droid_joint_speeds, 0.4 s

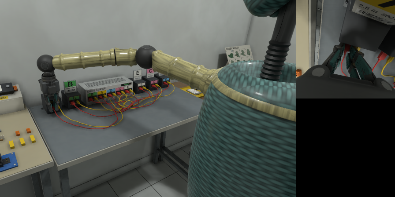R joints 96 25 77 61 -80 -84 65, 965 -162 56, 0 0 -100, -49 -87 0, 16. Torso joints 565. Base. Camera 114 577 598, 36 -84 -41, -91 -42 6

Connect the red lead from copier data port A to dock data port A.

[-0.01, -0.03, -0.01, -0.09, 0.01, 0.00, -0.06, 1.00, 0.000, 0.000, 0.000, 0.000]
